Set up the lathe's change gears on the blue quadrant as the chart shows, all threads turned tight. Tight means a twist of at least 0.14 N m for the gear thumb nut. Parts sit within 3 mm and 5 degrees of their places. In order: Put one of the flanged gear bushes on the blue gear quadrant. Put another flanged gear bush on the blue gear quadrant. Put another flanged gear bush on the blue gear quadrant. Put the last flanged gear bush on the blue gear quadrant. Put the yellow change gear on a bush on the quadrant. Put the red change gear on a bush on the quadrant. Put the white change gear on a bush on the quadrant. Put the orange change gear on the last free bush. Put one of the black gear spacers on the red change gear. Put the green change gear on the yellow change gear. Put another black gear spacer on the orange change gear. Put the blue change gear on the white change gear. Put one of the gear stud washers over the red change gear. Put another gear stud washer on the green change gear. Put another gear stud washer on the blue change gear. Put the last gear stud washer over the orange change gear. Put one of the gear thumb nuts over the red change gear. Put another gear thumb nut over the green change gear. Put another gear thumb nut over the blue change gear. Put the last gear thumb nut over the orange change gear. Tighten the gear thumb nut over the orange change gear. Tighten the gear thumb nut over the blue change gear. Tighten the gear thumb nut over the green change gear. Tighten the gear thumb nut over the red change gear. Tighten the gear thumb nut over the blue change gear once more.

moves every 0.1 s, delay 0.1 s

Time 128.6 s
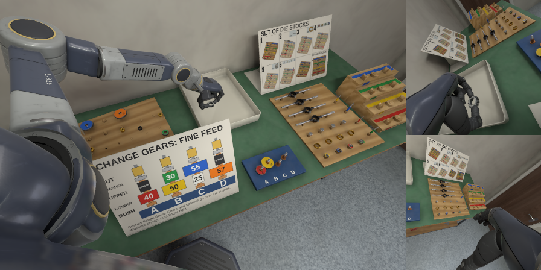C555 R632566285500600500540500592096t515488623i521606624m504606625r487607622l472604602e624569205 L510632381499600500419499441010t517471606i518437608m506455563r490458556l478458551e427546334 E524556

L551500489500489501500
L551502485501488501500e554499509
L549506480501488501500e553502505
L546509477502488501500e551510502
L542513473502488502500e551514498
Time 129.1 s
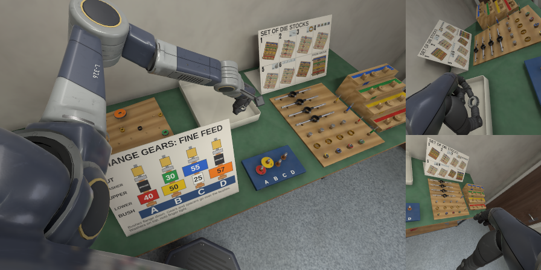C555 R632566285500600500540500592096t515488623i521606624m504606625r487607622l472604602e624568205 L539633374497600500433498426010t517471606i518437608m506455563r490458556l478458551e455543340 E524556

L539516469502488502500e551516494
L535520466501489501500e549519491
L532522464501489501500
L528525463502489501500
L526527462502490501500e545525479
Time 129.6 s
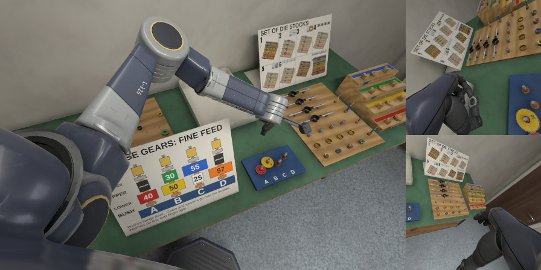C555 R632566285500600500540500592096t515488623i521606624m504606625r487607622l472604602e624568205 L560643358493600502450498413010t517471606i518437608m506455563r490458556l478458551e481551336 E524556

L523526466501491501500e540523477
L518523472501493501500e532522478
L513518478501494500500e524518481
L509512485501496499500
L505507491
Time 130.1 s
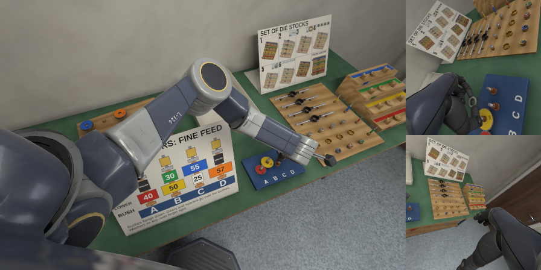C555 R632567286500600500540500592096t515488623i521606624m504606625r487607622l472604602e623568205 L572656342491600503465499406010t517471607i518437608m506455563r490458556l478458551e500563326 E524556

L501502496500499500500
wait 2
L499499500
hold
L499502500
L499507500
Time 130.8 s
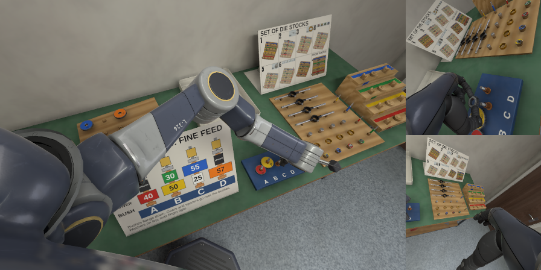C555 R632566286500600500540500592096t515488623i521606624m504606625r487607622l472604602e624568205 L573658339491600503467500406010t517471607i518437608m506455563r490458556l478458551e502565323 E524556

L499510500
L498510500
L498510500
L499508499
L499508499
